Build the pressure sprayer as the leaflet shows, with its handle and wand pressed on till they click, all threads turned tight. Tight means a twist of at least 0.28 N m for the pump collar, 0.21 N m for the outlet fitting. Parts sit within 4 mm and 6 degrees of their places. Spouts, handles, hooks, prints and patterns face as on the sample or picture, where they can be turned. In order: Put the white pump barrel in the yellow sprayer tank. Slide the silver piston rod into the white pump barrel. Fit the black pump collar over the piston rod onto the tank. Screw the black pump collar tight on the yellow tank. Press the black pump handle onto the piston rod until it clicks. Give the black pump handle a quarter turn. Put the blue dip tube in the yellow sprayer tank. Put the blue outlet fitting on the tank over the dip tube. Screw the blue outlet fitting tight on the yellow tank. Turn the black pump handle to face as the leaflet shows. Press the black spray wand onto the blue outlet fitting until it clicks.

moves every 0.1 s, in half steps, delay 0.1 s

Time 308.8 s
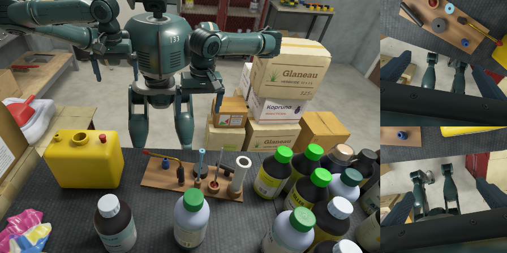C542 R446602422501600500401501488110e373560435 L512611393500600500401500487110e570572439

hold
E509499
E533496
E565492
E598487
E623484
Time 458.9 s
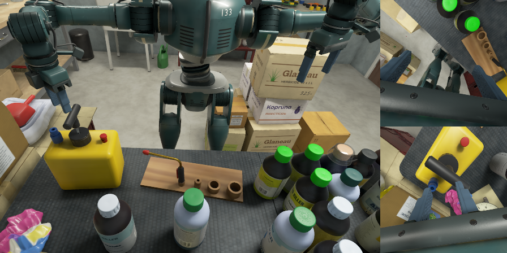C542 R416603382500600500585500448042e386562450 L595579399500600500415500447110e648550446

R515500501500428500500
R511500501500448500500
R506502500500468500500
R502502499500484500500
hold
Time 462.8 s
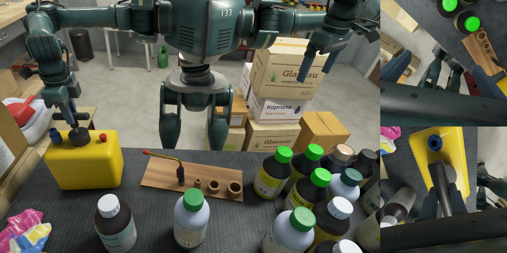C542 R419614382500600500494500600022e386564450 L595579399500600500415500447110e648550447

hold
hold
hold
hold
R500488500
R500472500
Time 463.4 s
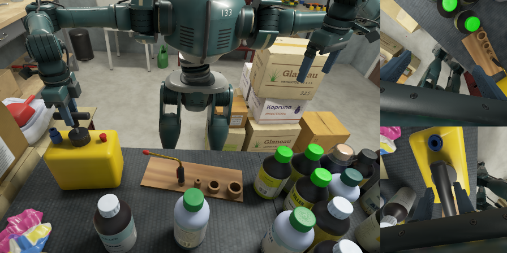C542 R419614382500600500494500600036e386564450 L595579399500600500415500447110e648550447

R500450500
R504438499500502500504
R526450496501504497500e507484481
R551474494501504497500e509486470
R575500493500504500500e513492460
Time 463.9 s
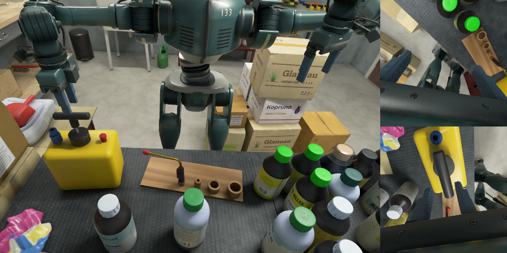C542 R423601382501600500496500600040e386561447 L595579399500600500415500447110e648550447

R594520491500506500500e519498448
R602534491501508497500e524498442
R602538491501508496500
R602542491499508496500
R600544491499506498500
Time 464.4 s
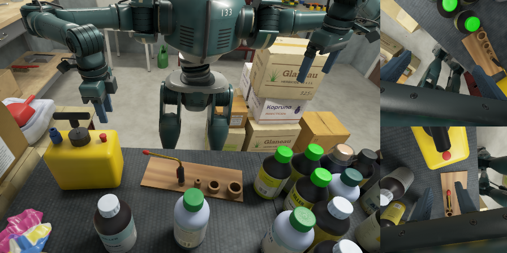C542 R449608379503600500502500600040e392560433 L595579399500600500415500447110e648550447

R598544492499506498500
R600546491499508498500
R599546489499508496500
R599548489499506496500
R598550490499506498500e569520440
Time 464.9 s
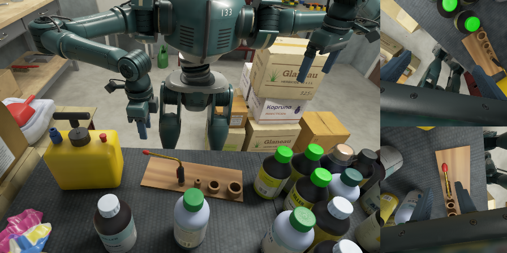C542 R476621377505600500509500600040e406565414 L595579399500600500415500447110e648550447

R592552492499508498500e568522449
R584554492499508496500e564526458
R567556493
R542546495499504498500
R518532498
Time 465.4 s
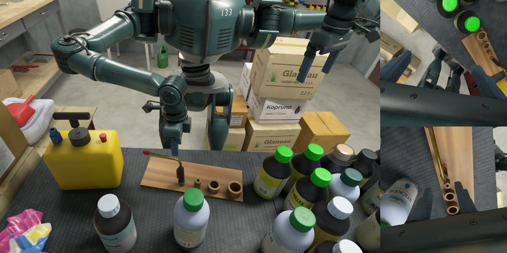C542 R499636375506600500514499599040e424572401 L595579399500600500415500447110e648550447

R506516500
hold
hold
hold
R499510498
R501524496499500498500
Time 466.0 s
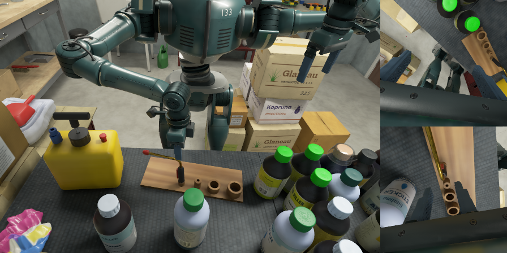C542 R500639374507600500516499599040e426574400 L595579399500600500415500447110e648550447

R503540497
R504552499497500499500
R504558499
R504558501
R504558501
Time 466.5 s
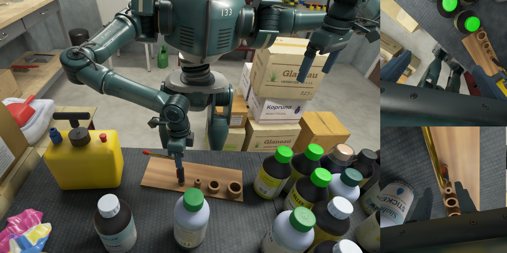C542 R501650374508600498516501599040e428580400 L595579399500600500415500447110e648550447

R504556499
R504544499
R502530499
R502514499
hold
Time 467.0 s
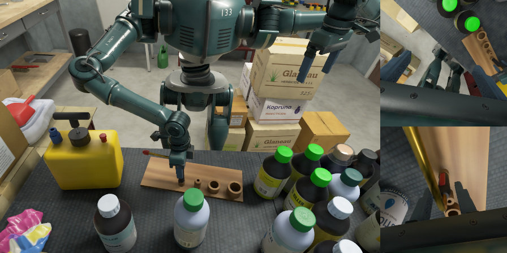C542 R502663373508600498516501599040e431587401 L595579399500600500415500447110e648550447

R500500500
R500500500500500500460
hold
hold
hold
hold
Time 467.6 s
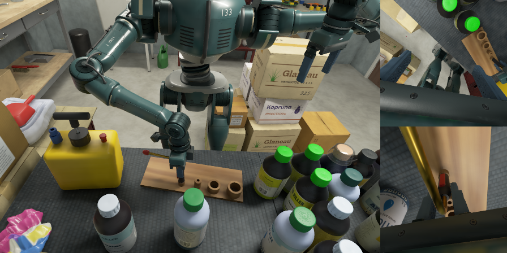C542 R502664374508600498516501599022e431587401 L595579399500600500415500447110e648550447

hold
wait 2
R504496499502500508500
R508492498502500514500
R508484498502500512500
R502472499
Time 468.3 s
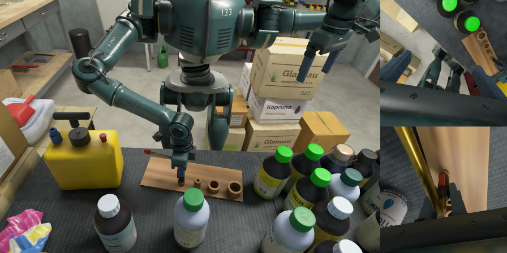C542 R503663373502600499515500599021e434586399 L595579399500600500415500447110e648550447

R500452500
R497432499
R497414499500496500500
R492406501e480448498
R481400500502496499500e473444502
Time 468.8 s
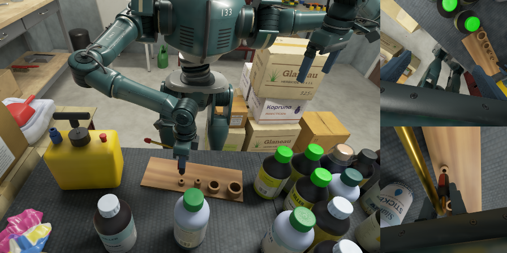C542 R503648373500600499515501599021e433579398 L595579399500600500415500447110e648550447

R469400501502496499500e467446508
R456404501500496500500
R444412501501496502500
R431420501501496502500
R423430503500494500500
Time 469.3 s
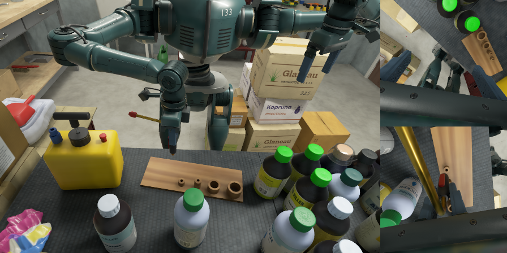C542 R493621373501600500511500599021e423565401 L595579399500600500415500447110e648550447

R415436504
R409444504503496501500
R406452503503496501500
R406456501500496500500
R404458501500496500500
